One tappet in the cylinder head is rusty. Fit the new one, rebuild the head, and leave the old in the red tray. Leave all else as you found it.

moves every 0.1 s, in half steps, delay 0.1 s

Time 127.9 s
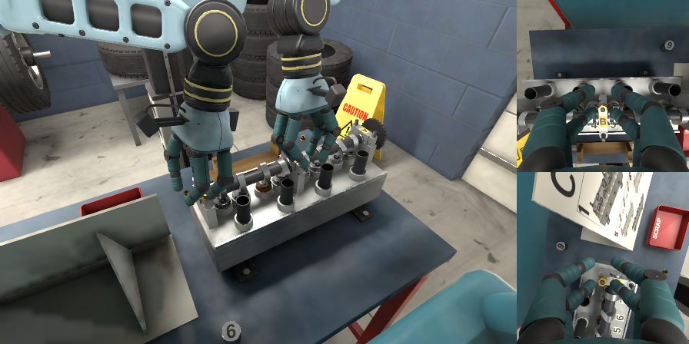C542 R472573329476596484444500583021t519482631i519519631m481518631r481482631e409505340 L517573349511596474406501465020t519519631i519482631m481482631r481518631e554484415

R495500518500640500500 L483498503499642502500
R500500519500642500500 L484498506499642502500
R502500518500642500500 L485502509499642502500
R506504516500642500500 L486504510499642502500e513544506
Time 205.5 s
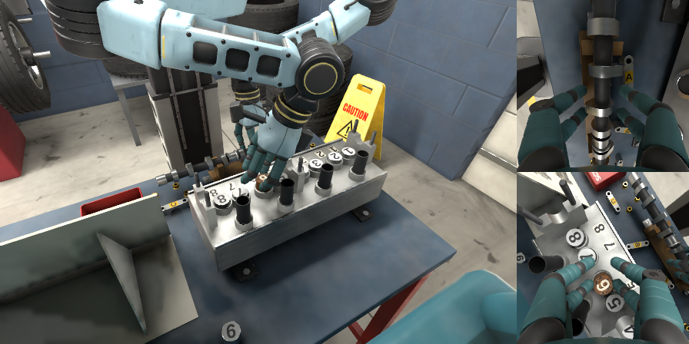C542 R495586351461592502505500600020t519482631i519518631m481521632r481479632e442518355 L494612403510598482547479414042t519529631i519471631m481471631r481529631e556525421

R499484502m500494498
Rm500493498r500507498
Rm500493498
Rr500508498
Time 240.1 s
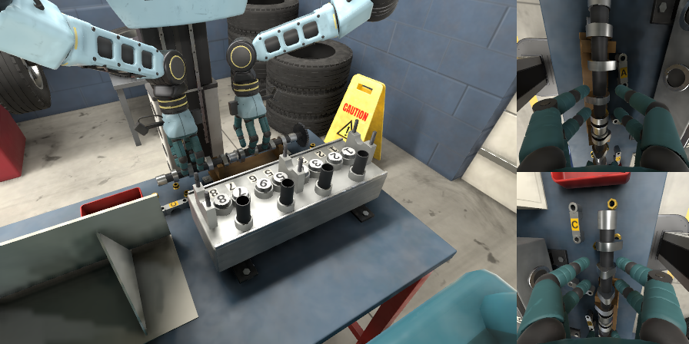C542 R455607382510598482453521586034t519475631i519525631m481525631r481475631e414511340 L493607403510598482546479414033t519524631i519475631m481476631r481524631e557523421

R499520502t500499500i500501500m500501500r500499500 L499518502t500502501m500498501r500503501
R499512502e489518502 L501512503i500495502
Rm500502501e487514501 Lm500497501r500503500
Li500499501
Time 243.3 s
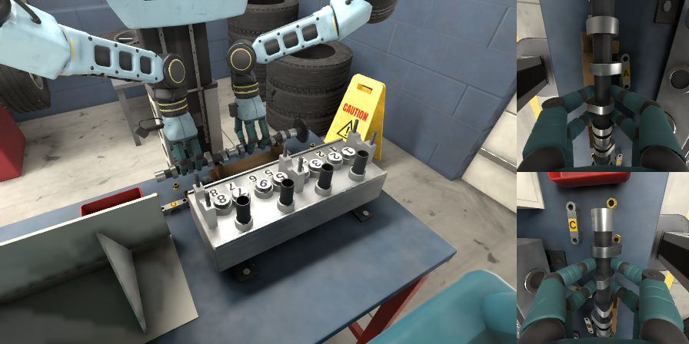C542 R455607382510598482453521586014t519486629i519516630m481516630r481486629e411514340 L493608404510598482546480414013t519514630i519485630m481485630r481515630e557523421

hold
R498496503
hold
L498490503
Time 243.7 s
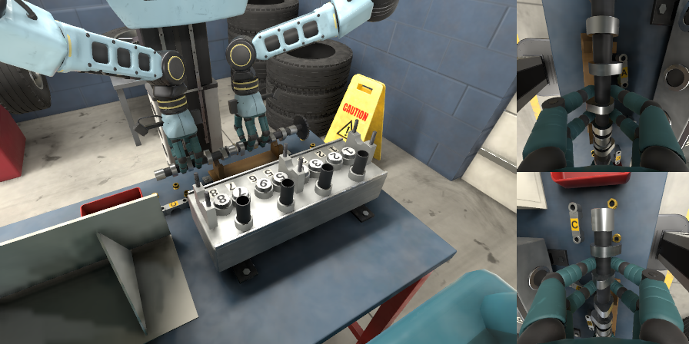C542 R455606382510598482453521586014t519486629i519516630m481516630r481486629e411513340 L493606404510598482546480414013t519514630i519485630m481485630r481515630e557523421

hold
Rm500466479r500530483 Lt499480490r500467479
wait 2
R499484502 L499476502
R502468501 L500462500
R509450494e497460493 L506444494
R516440487e497450493 L513434487
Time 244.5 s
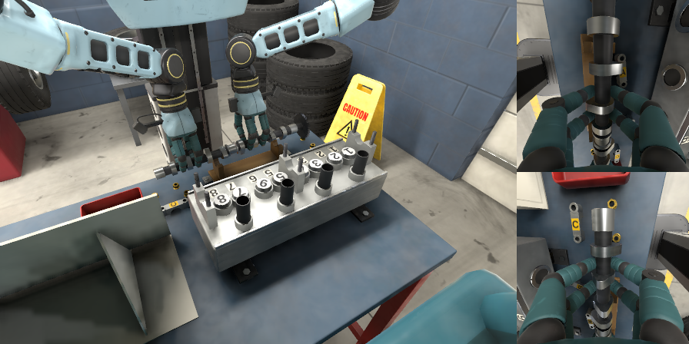C542 R455604382510598482453521586014t519486629i519516630m481515630r481486629e410512340 L494604404510598482547479414013t518515630i519485630m481485631r481514630e558522421

R531434472 L528426473e529440515
R545430462 L543422461e535432526
R557428451 L554420452e540426537
R563426446 L561420445e539428543
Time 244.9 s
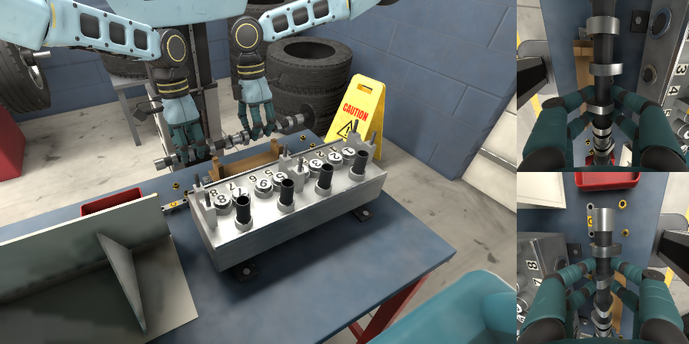C542 R459594379510598482453521586014t519486629i519516630m481515630r481486629e409504339 L498594400510598482547480414013t518514630i519485630m481485631r481514630e562514424

R565426443e498462503 L564420444e533436544
R565426443e502454504 L564418441e529444543
R564426441e504456505 L564418441e521446543
R565430440498502499500e511458505 L563422439e514454536
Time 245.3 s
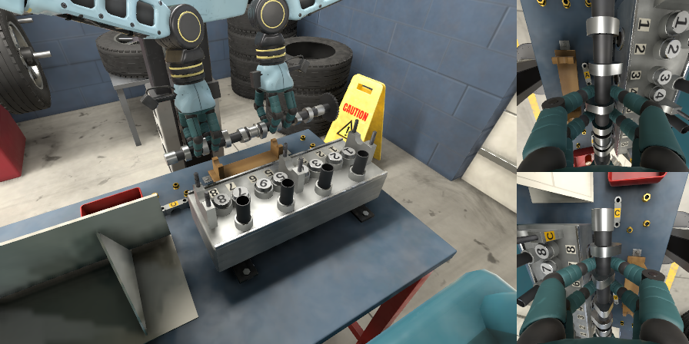C542 R470583369510598482453520586014t519486629i519516630m481515630r481486629e409496339 L508582390510598483547480414013t518514630i519485630m481485631r481514630e568504431

R563440432e511472505 L563434432497502501500e508464524
R561456423e514484504 L560448422e503476509
R555478419i500467479r500529484e518498502 L555470419e493488493
R546498420e519510501 L545490422e489498481
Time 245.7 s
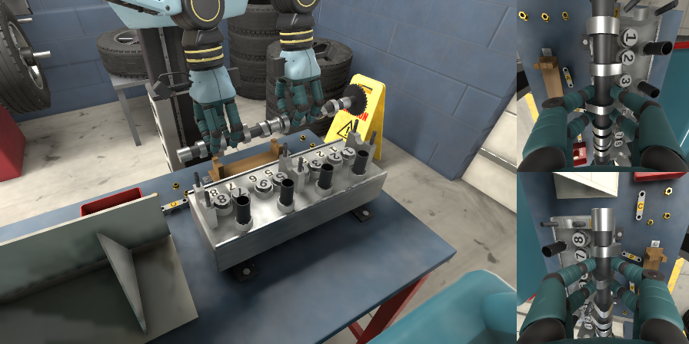C542 R481573358510598482454521586014t519486629i519515630m481515630r481486629e410490339 L519573379510598482546480414013t518514630i519485630m481485630r481515630e570497435

R532520437e522518500 L531514439e488508478
R521536458 L518530459e490516479
R508540481 L508532481e491518482
R502532494 L501526496e493518488
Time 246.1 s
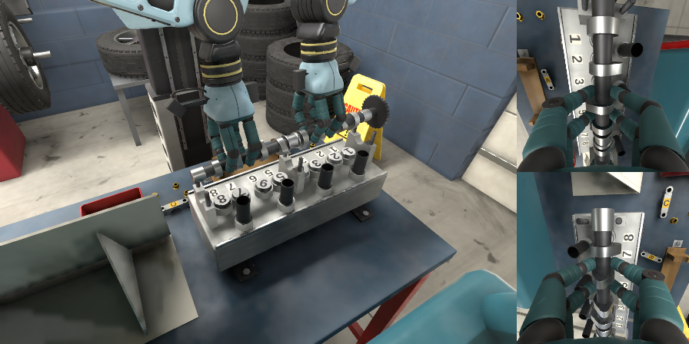C542 R487575346510598482454520586014t519486629i519515630m481515630r481486629e413492339 L526575367509598482546480414013t518514630i519485630m481485631r481515630e569498432

R499520502 L497512501e496510492
R498512503 L495506504e498506496
Le498502496
hold
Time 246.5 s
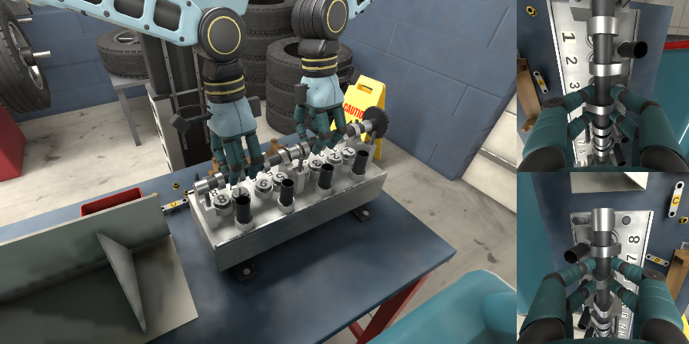C542 R488580345510598482454521586014t519486629i519515630m481515630r481486629e414494339 L526580366510598482546480414013t518514630i519485630m481485631r481514630e568500431

hold
hold
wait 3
R498500503 L495494504
R498504503 L495498504
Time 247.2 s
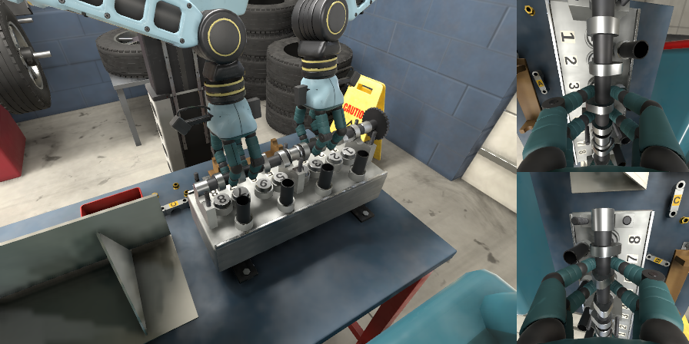C542 R488580345511598482454521586014t519486629i519515630m481515630r481486629e414495339 L526580366510598482546479414013t518514630i519485630m481485631r481514630e568501431

R498508503 L495502504
R498510503 L495504504
R498512503 L495504504
R498512503 L495504504
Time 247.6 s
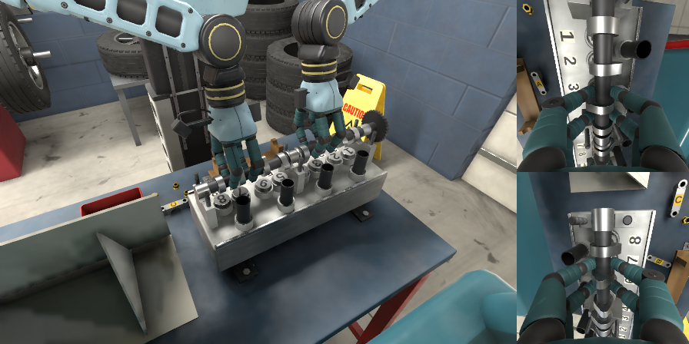C542 R488582345511598481454521586014t519486629i519515630m481515630r481486629e414495339 L526582366510598482546479414013t518514630i519485630m481485631r481514630e568501431

R498512503 L495506504
R496510502r500529485 L496506502
R496508502 L496506502
R496506502 L496504502
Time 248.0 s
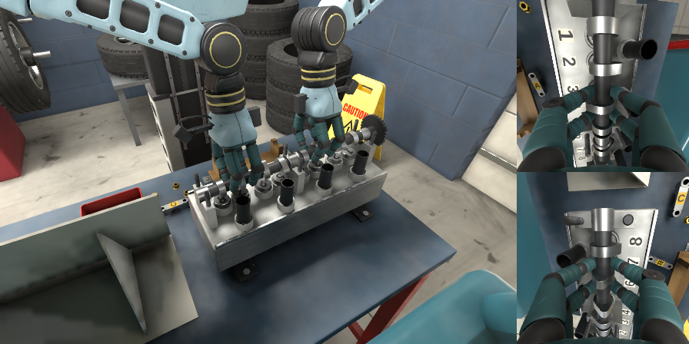C542 R488584345511598482454521586014t519486629i519515630m481515630r481485629e415497339 L527584366510598482546479414013t518514630i519485630m481485631r481514630e568503430

R498504503 L496500502
R498502503 L496498502
hold
hold
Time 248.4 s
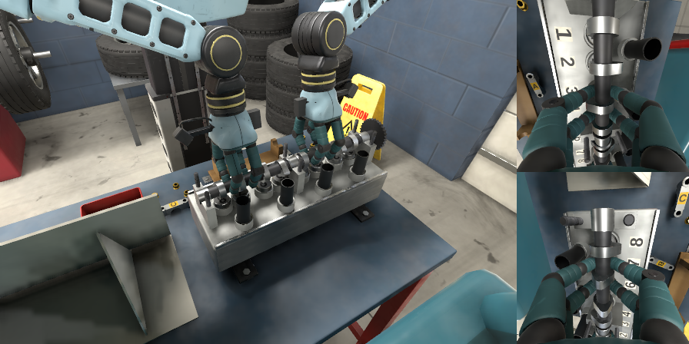C542 R488585345510598481454521586014t519485629i519515630m481515630r481485630e415497339 L527586366509598482546479414013t518515630i519485630m481485630r481514630e568503430

R498502503t500514494i500474486m500474486r500523490 L496500502t501485494i499527486m499527486r499474486
R498500503t500505498i500491496m500490496r500508497 Lt500495498i500510496m500510496r500490496
Rt500499500i500501500m500501500r500499500 Lt500501500i500499500m500499500r500501500
Rt500497500i500503500m500503500r500497500 Lt499503500i500497500m500497500r500503500
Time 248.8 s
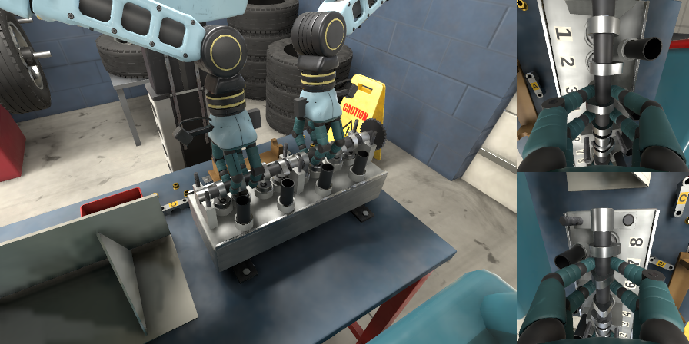C542 R488585345510598481454522586015t519485629i519515630m481515630r481484630e415497339 L527586366509598481546479414014t519515630i519485630m481485631r481515630e567504430

Rt500496500i500505500m500505500r500496500 Lt500504500i500495500m500495500r500504500
Rt500491501i500510500m500510500r500491500 Lt500510500i500490500m500490500r500510500
Rt500490502i500509501m500509501r500490501
Rt500494502i500506501r500493501
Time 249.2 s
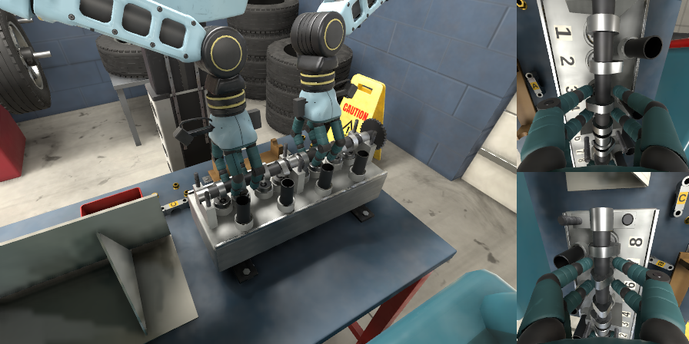C542 R488585345510598481454521586029t519477630i519523630m481522630r481478630e416498339 L526586366509598481546479414029t519523630i519477631m481477631r481522631e567504430

Rt500498501r500497501 Lt500502500
R497494501t500505500i500496500m500496500r500504500 L499494502t500497500i500504500m500504500r500496500
R497472501i500496500r500505500 L499470502t500496500r500496500
R493446503t500505500i500496500r500505500 L496442507503498499500t500497500
